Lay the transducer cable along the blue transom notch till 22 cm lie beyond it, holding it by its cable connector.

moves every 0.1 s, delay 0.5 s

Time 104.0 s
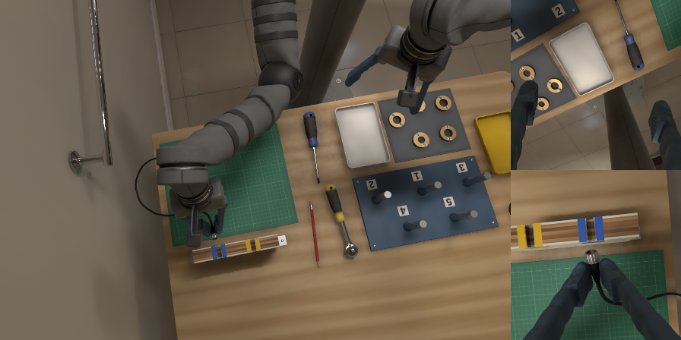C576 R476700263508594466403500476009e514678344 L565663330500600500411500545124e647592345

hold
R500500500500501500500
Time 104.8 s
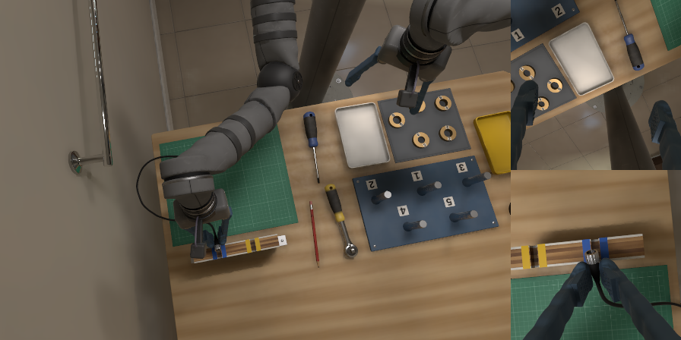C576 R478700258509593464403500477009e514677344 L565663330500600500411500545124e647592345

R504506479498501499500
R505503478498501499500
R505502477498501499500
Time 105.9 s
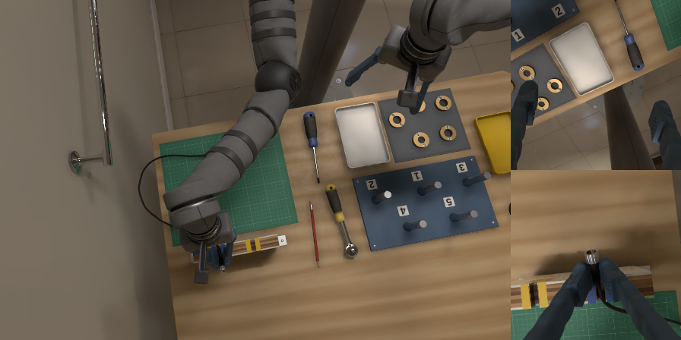C576 R480704246510592463403502478009e512670340 L565663330500600500411500545124e647592345

R515500479498488514500
R518499478496487515500
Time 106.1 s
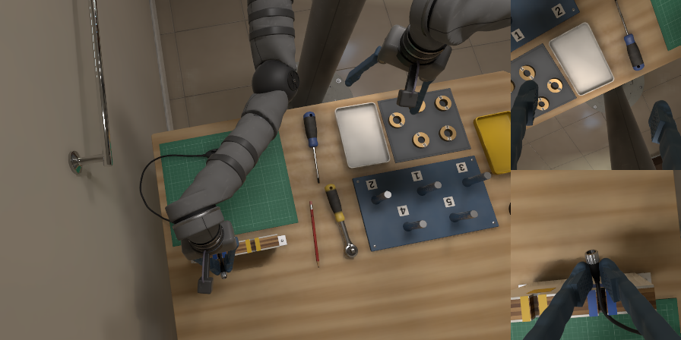C576 R481705243509593464403501477009e511667338 L565663330500600500411500545124e647592345

R521498477494486516500
R524499477493485516500
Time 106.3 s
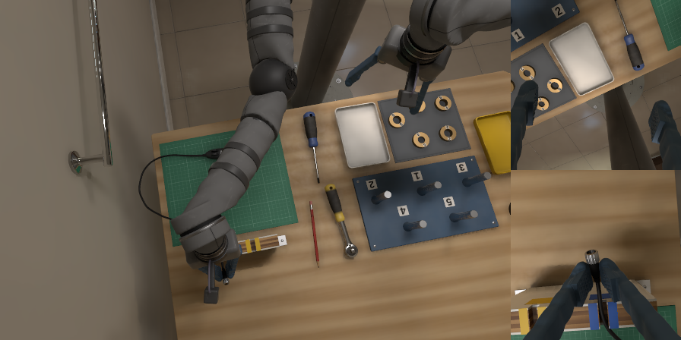C576 R482706239506594466403497475009e510664337 L565663330500600500411500545124e647592345

R527498477492484516500
R529498477490484516500
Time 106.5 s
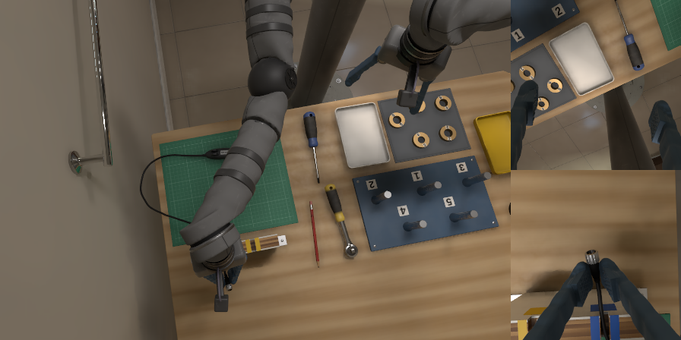C576 R484707236502594466405491470009e509661336 L565663330500600500411500545124e647592345

R530498477490484516500
R531499478489484516500
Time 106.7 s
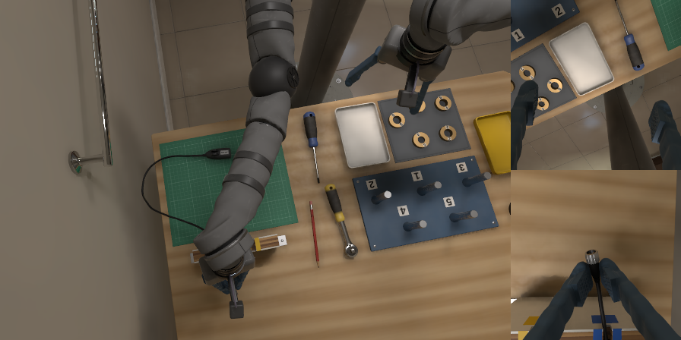C576 R486706233497594465408483464009e510659335 L565663330500600500411500545124e647592345

R532498478489484516500
R532500479489484515500
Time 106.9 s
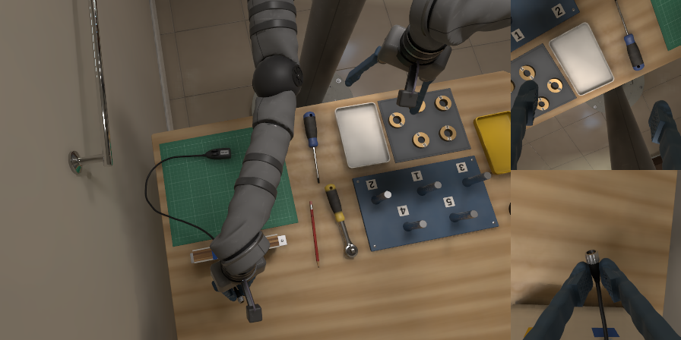C576 R490706229492592461414474457009e512659335 L565663330500600500411500545124e647592345

R532503479489484515500
R530507479489484515500
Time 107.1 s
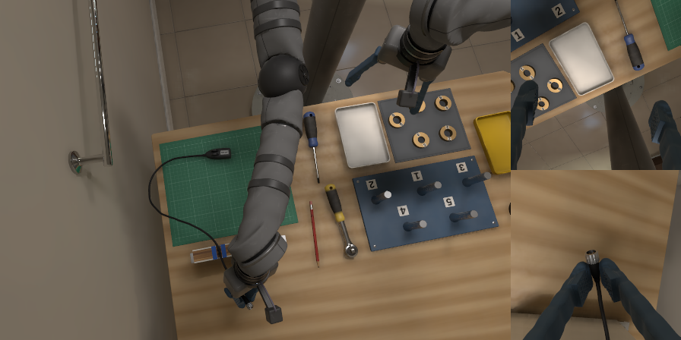C576 R494706225487589456420464451009e516659336 L565663330500600500411500545124e647592345

R530510480490483515500
R527515482491483515500
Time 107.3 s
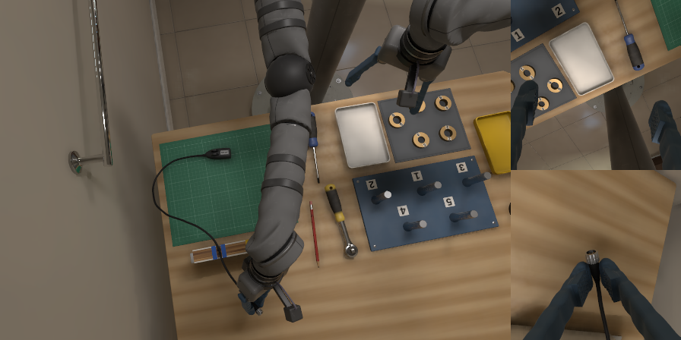C576 R499706222483585450429455447009e519660337 L565663330500600500411500545124e647592345

R524518485493482516500
R519522488495482516500
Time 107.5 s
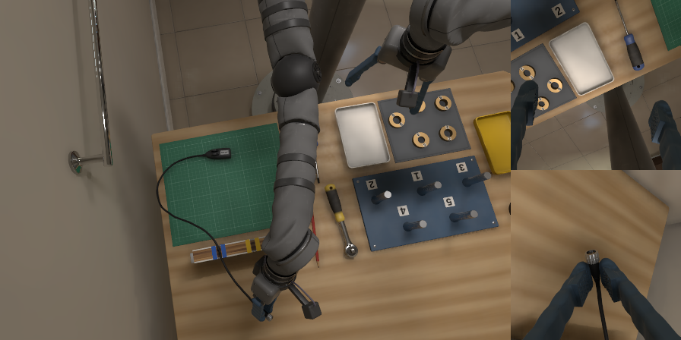C576 R504706219481581444438446443009e522662338 L565663330500600500411500545124e647592345

R515526491497482517500
R510529495499482516500
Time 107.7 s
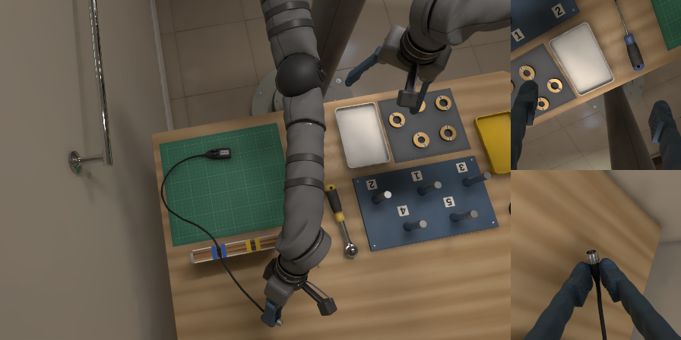C576 R509706215480576438448438442009e524664339 L565663330500600500411500545124e647592345

R505531499501482516500
R501532503503483515500
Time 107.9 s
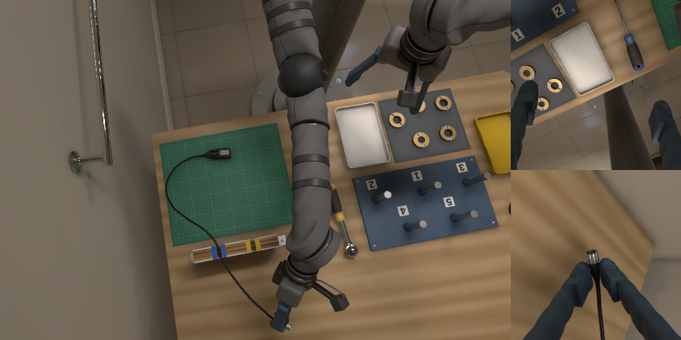C576 R513708212479571432459431441009e525665340 L565663330500600500411500545124e647592345

R499532505504484514500
R498531506504486513500
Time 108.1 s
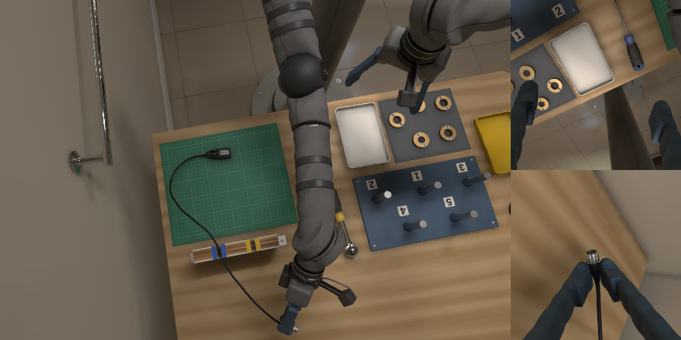C576 R517711210480567428471426439009e525666340 L565663330500600500411500545124e647592345

R497527506503488512500
R497520504503491509500
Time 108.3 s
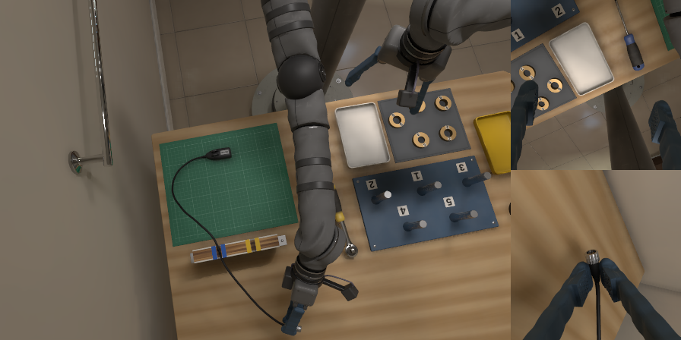C576 R519716209481564426484423438009e524667340 L565663330500600500411500545124e647592345

R498512503
R499506501501497502500
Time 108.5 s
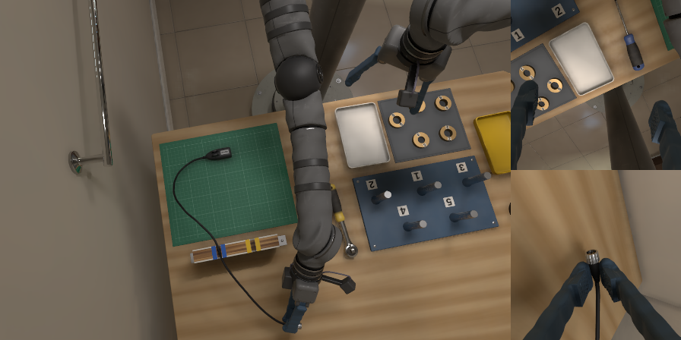C576 R519721209482563425497423436009e523668341 L565663330500600500411500545124e647592345

hold
hold
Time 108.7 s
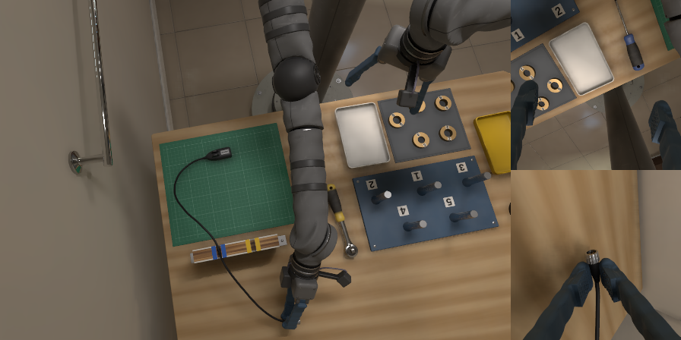C576 R519726210484564425508425434009e522670341 L565663330500600500411500545124e647592345

hold
hold
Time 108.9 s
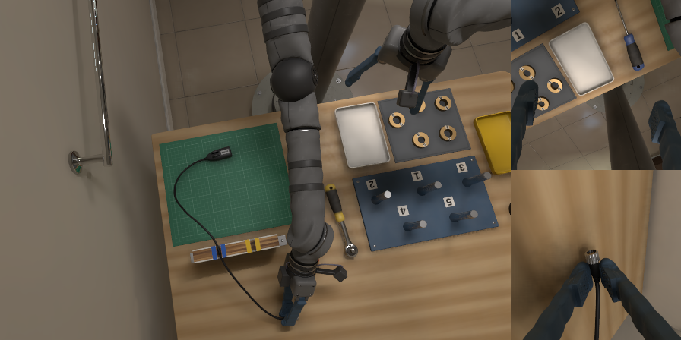C576 R518730211484564425517427434009e521671342 L565663330500600500411500545124e647592345

hold
hold
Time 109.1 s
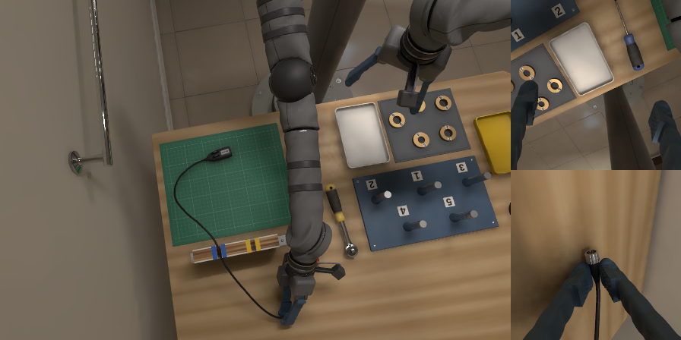C576 R518731211484564425519428434009e521671342 L565663330500600500411500545124e647592345

hold
hold
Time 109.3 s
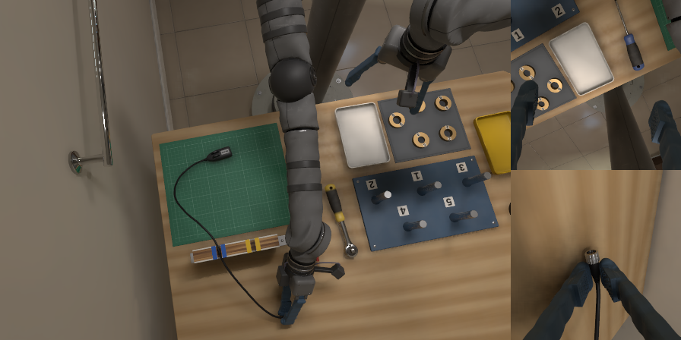C576 R518731211485564425520428434009e521671342 L565663330500600500411500545124e647592345

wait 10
R501499500500500500517
R501498500
hold
R499497500
hold
R499497501
R500491503e504509505
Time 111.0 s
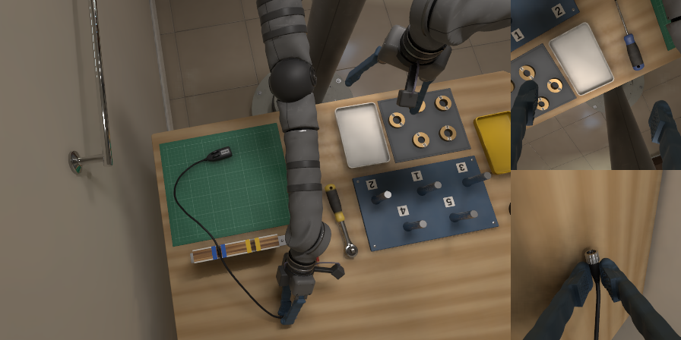C576 R518731211485564425520428434009e521671342 L565663330500600500411500545124e647592345

R501482505e509514510
R502469509502500500500e514514511
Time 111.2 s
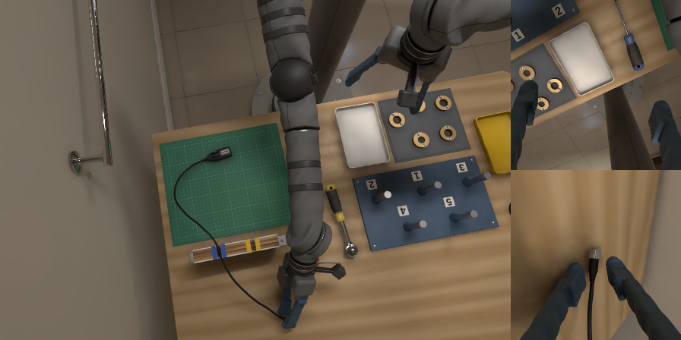C576 R518730211485564425520427434026e521671342 L565663330500600500411500545124e647592345

R503457512505500499500e516507509
R503444512508500498500e510496501
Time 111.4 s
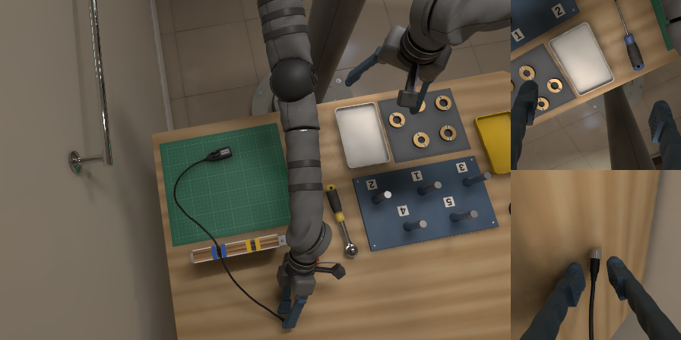C576 R518730211485564425520428434026e521672342 L565663330500600500411500545124e647592345

R503437513511500498500e502484492
R503434512512500498500e497473485
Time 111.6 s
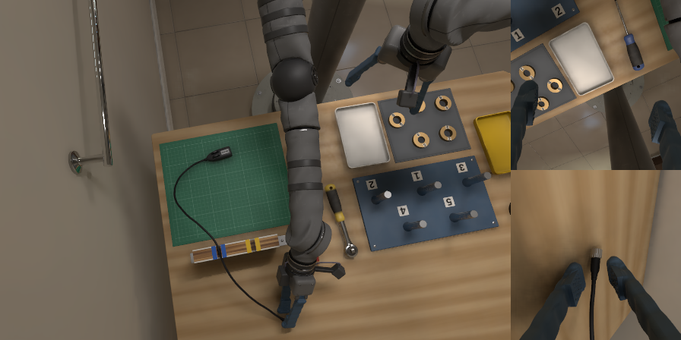C576 R518730212485565425519428434026e522673343 L565663330500600500411500545124e647592345

R503437511513500498500
R502447509511500498500
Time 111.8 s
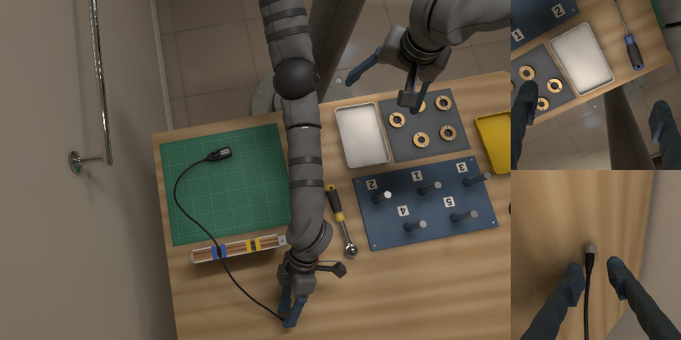C576 R518726213485565426519428433026e524675345 L565663330500600500411500545124e647592345

R500459507509500498500
R500475505
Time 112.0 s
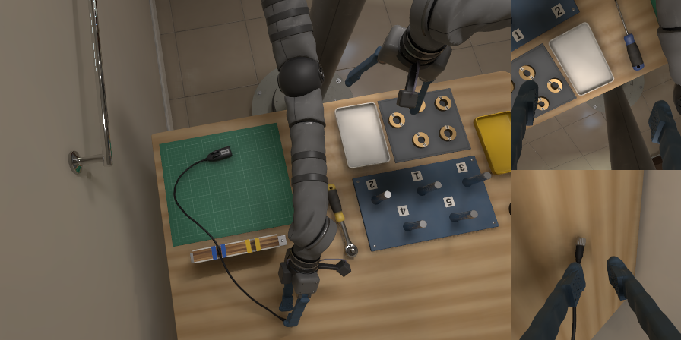C576 R519718215485568428519430431026e526676346 L565663330500600500411500545124e647592345

hold
R500495501
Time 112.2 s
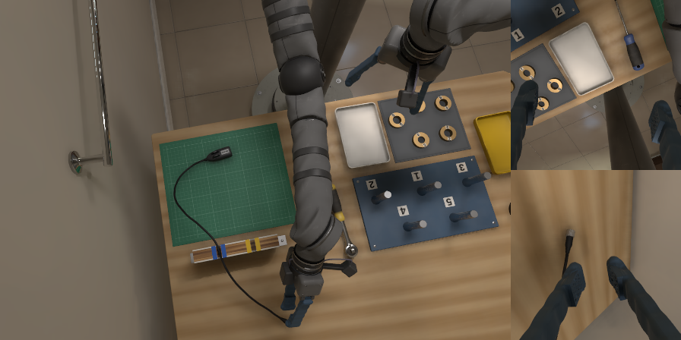C576 R519707217486572432518434427026e526673344 L565663330500600500411500545124e647592345

hold
hold
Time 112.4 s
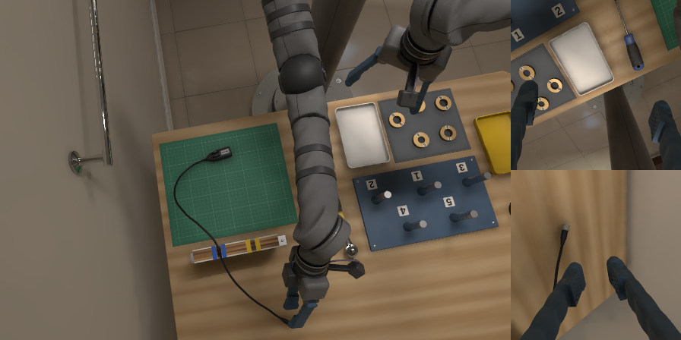C576 R520698218487576437518439423026e526667341 L565663330500600500411500545124e647592345

hold
hold
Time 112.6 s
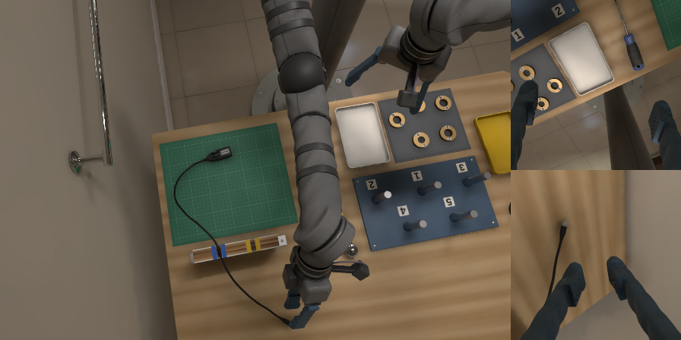C576 R520693219488579440517442421026e525664339 L565663330500600500411500545124e647592345

hold
hold
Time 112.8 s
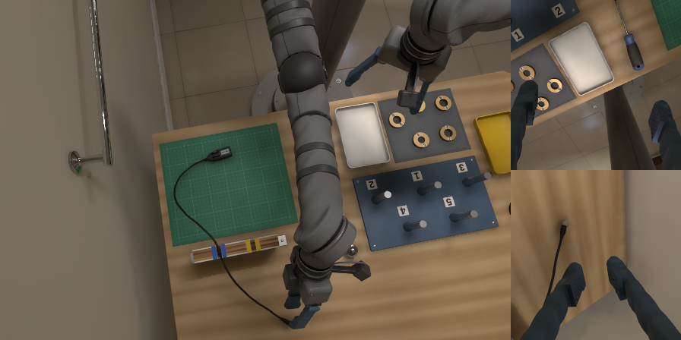C576 R520692220488579440517442420026e525663339 L565663330500600500411500545124e647592345

hold
hold
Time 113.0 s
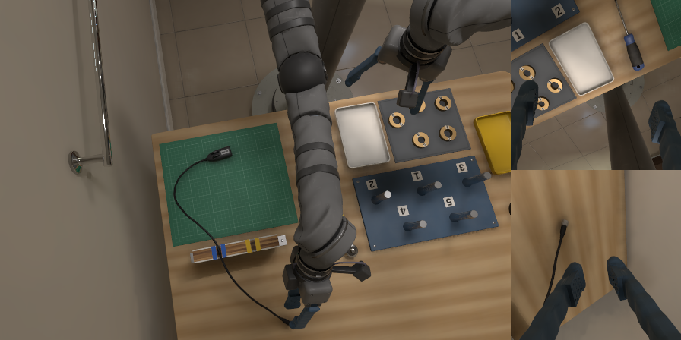C576 R520692220488579440517443420026e525662339 L565663330500600500411500545124e647592345

hold
hold
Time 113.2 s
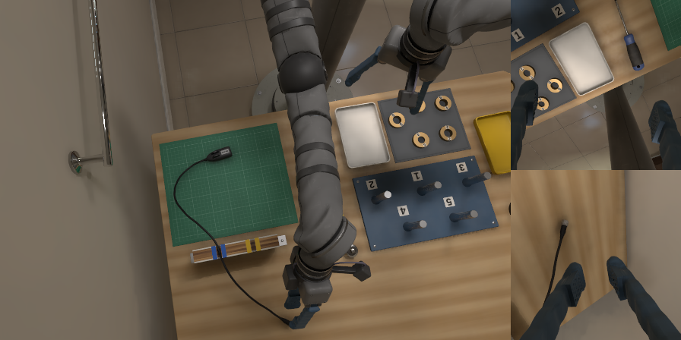C576 R520692220488579440517443420026e525662339 L565663330500600500411500545124e647592345

hold
hold
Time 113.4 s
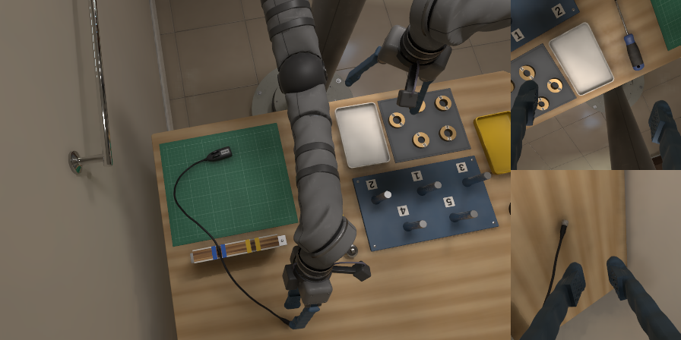C576 R520692220488579440517443420026e525662339 L565663330500600500411500545124e647592345

hold
hold
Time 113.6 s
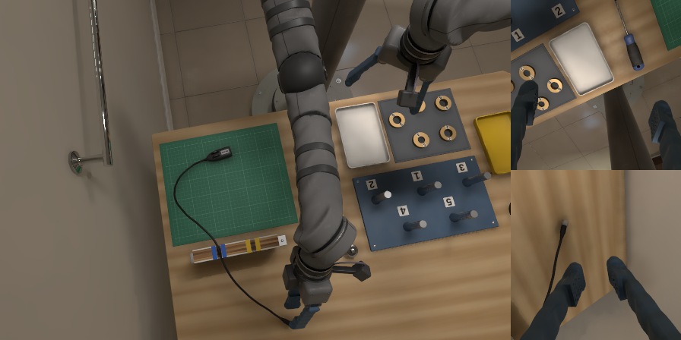C576 R519692220488579440517443420026e525662339 L565663330500600500411500545124e647592345

done
